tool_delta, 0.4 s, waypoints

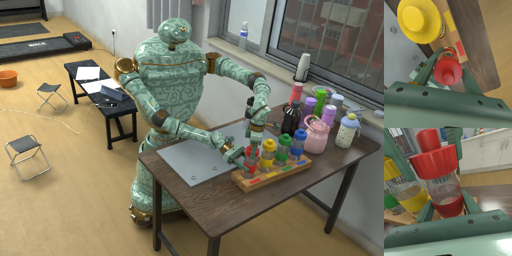R 329 997 1264, 75 21 -62, -64 1 -77, 61. L 327 915 1266, 0 100 0, -13 0 -99, 67. Base. Camera 1840, 3 54 84, 100 -6 0

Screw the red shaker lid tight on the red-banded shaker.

R500500500500500500490 L500500501500500500482 B500500500
